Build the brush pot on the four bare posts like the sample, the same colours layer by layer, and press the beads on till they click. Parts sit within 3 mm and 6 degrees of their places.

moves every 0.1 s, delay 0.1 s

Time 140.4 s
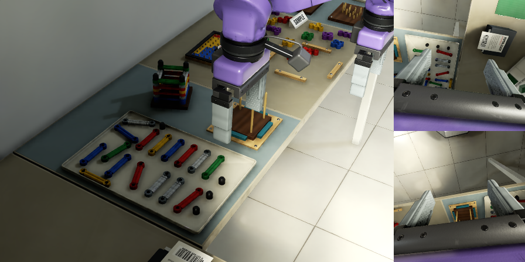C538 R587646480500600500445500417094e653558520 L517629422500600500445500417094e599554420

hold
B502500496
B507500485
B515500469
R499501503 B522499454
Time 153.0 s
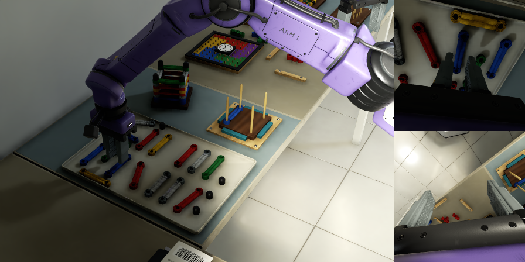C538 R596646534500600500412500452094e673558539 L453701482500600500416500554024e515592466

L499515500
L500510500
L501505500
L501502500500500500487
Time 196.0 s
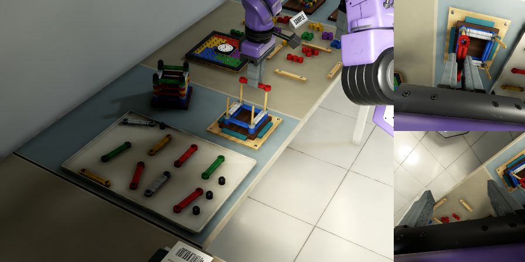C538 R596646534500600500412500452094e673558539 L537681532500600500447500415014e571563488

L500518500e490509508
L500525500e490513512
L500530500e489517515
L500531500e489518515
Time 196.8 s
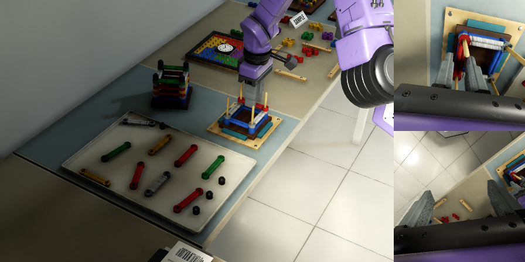C538 R596646534500600500412500452094e673558539 L536696532500600500447500416024e564571495

hold
hold
hold
hold
L501494500
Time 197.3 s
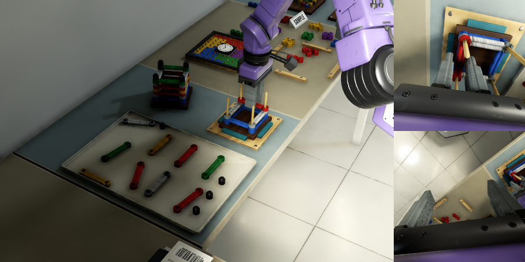C538 R596646534500600500412500452094e673558538 L536697532500600500447500415024e564571495

L500486499500501500500
L496471497500504500500
L490460491500510500500
L476460478500524500500
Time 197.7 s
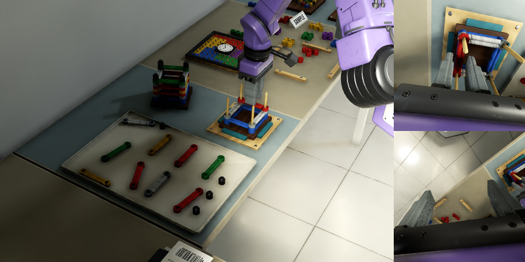C538 R596646534500600500412500452094e673558539 L536692532500600500445500416024e565568493

L462470464500539500500
L450484454500551500500
L445497449499556500500
L443512447499559500500
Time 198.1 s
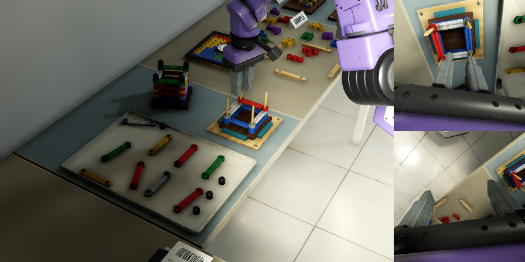C538 R596646534500600500412500452094e673558539 L525680521500600501416500445024e556560479

L443525447499559500500
L444539448499558500500
L447548451500554501500
L459542461500542501500
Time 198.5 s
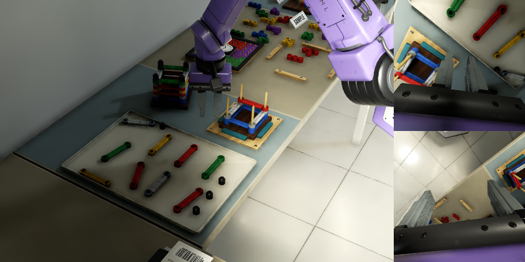C538 R596646534500600500412500452094e673558539 L505687503501600500401501514024e534565463

L473530474500528501500
L487515487
L495505495500505501500
hold
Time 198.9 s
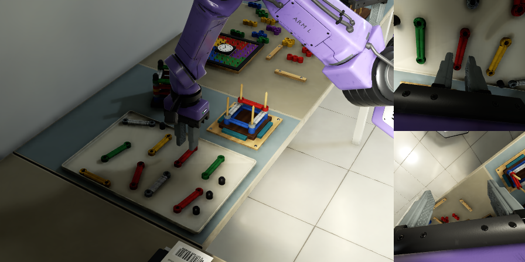C538 R596646534500600500412500452094e673558539 L493699492501600500415501552024e522574455

hold
hold
hold
hold
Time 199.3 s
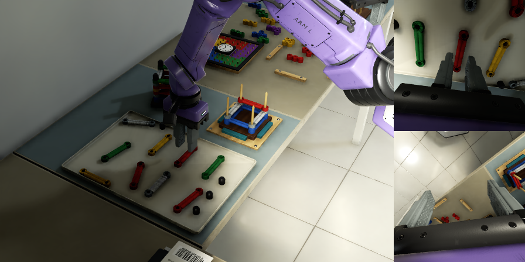C538 R596646534500600500412500452094e673558539 L493699491500600500415500553024e522575455

L500506500
L500512500
L499517500500501500500
L499517500
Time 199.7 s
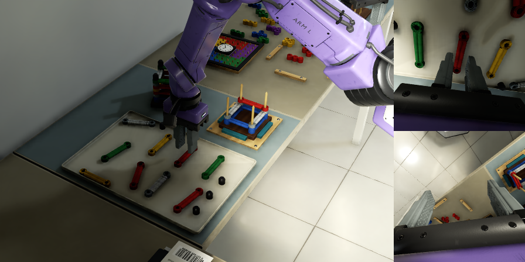C538 R596646534500600500412500452094e673558538 L493701491500600500415500553024e521576456

L499514500
L501509500
L501505500
L500502500500500501487
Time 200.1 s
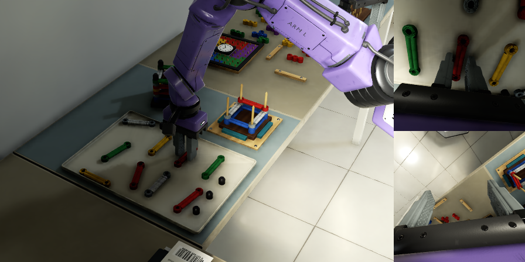C538 R596646534500600500412500452094e673558538 L493707491500600500416500554024e519579458

hold
L500500500
hold
L501499500500500500495
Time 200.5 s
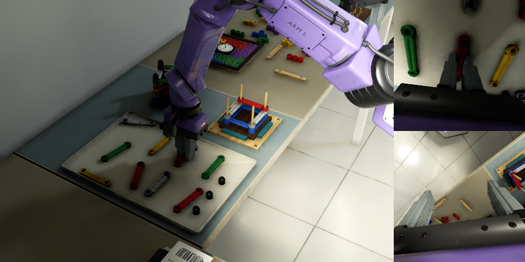C538 R596646534500600500412500452094e673558538 L493707491500600500416500554015e519579459

L500494500
L500486500500499500500
L503470502500496500500
L508456506500490500500
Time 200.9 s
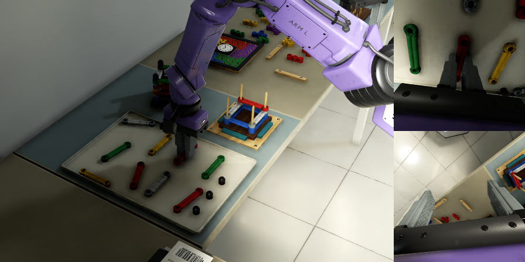C538 R596646534500600500412500452094e673558538 L493704491500600500415500553014e520578458

L519445514499476500500
L530444522499461499500
L540455529500450499500
L544471532500444499500
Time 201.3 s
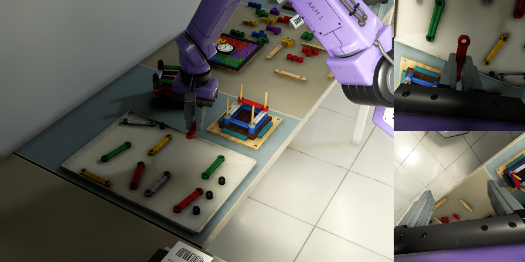C538 R596646534500600500412500452094e673558538 L500686497499600500403499523014e531566457

L545486533500441499500
L545495534500440499500
L545499533500441500500
L543501531500445500500
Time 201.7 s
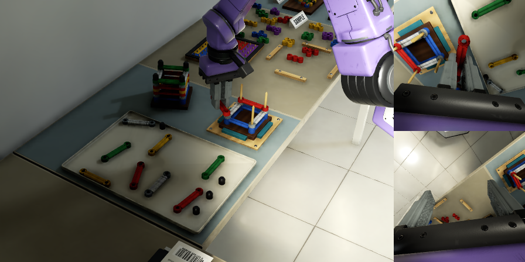C538 R596646534500600500412500452094e673558538 L515680509500600499412499453014e549558470

L534501524501457500500
L522501516501472499500
L511501508501485499500
hold
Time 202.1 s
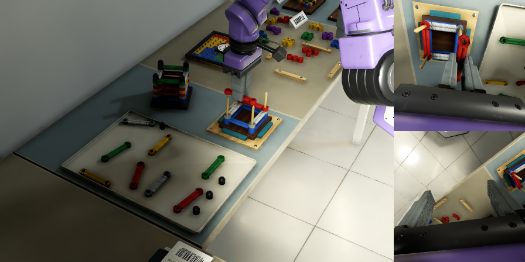C538 R596646534500600500412500452094e673558538 L526680516499600500444499417014e562559480

L501501501
hold
hold
L500503500
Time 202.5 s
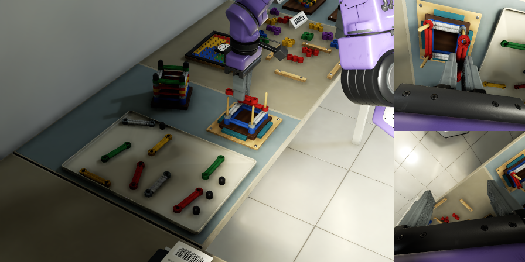C538 R596646534500600500412500452094e673558538 L527680517500600500447500415014e563559480

L499506499500501500500
L499509499
L499512500
L500518500
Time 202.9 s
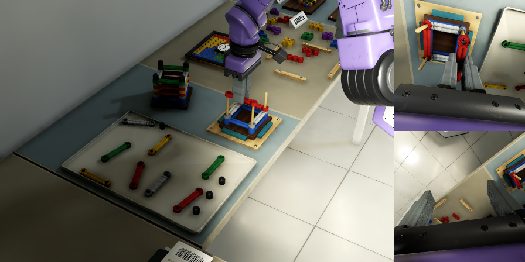C538 R596646534500600500412500452094e673558538 L527682517500600500446500416014e562560481

L501525500
L501530500
L500531500
L500524500
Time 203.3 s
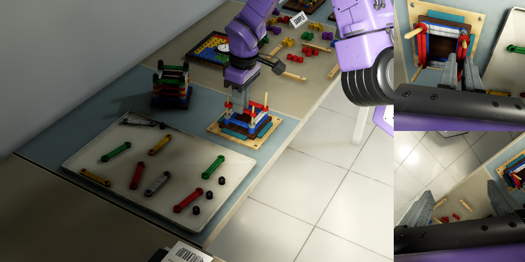C538 R596646534500600500412500452094e673558538 L527690517500600500446500416014e558564485

L500515500500500500510
hold
hold
hold
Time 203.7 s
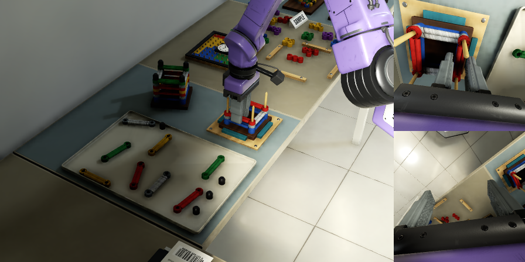C538 R596646534500600500412500452094e673558538 L527697517500600500446500416024e555568489

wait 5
L500500499
hold
hold
hold
L500495500
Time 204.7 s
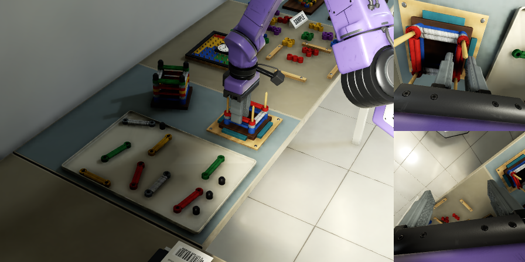C538 R596646534500600500412500452094e673558538 L527697516500600500446500416024e555568489

L500488500
L500474500
L498463499500502500500
L490461497500509500500
